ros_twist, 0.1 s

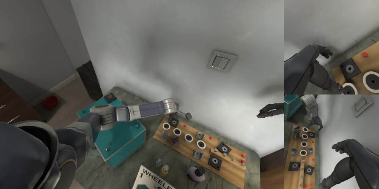R 473 -339 385, 0 0 -100, 64 77 0, 96, tips 15 -12 123, 21 106 124, 4 106 125, -13 107 122, -28 104 102. L 601 7 94, 0 1 -100, -98 18 0, 90, tips 15 6 125, 24 -99 126, 7 -99 126, -10 -41 66, -22 -40 59. Base. Camera 109 26 782, 63 24 -74, 36 -93 0

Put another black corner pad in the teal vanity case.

right_twist: {linear: {x: 0.000, y: 0.000, z: 0.000}, angular: {x: 0.00, y: 0.00, z: 0.00}}
right_gripper: {position: 0.096}
right_thumb: {thumb_x: 0.000, thumb_y: 0.000, thumb_z: 0.000}
right_index: {index_x: 0.000, index_y: 0.000, index_z: 0.000}
right_middle: {middle_x: 0.000, middle_y: 0.000, middle_z: 0.000}
right_ring: {ring_x: 0.000, ring_y: 0.000, ring_z: 0.000}
right_little: {little_x: 0.000, little_y: 0.000, little_z: 0.000}
left_twist: {linear: {x: 0.005, y: -0.024, z: -0.015}, angular: {x: -0.02, y: 0.02, z: 0.06}}
left_gripper: {position: 0.090}
left_thumb: {thumb_x: 0.000, thumb_y: 0.000, thumb_z: 0.000}
left_index: {index_x: 0.000, index_y: 0.000, index_z: 0.000}
left_middle: {middle_x: 0.000, middle_y: 0.000, middle_z: 0.000}
left_ring: {ring_x: 0.000, ring_y: 0.000, ring_z: 0.000}
left_little: {little_x: 0.000, little_y: 0.000, little_z: 0.000}
cmd_vel: {linear: {x: 0.000, y: 0.000}, angular: {z: 0.00}}
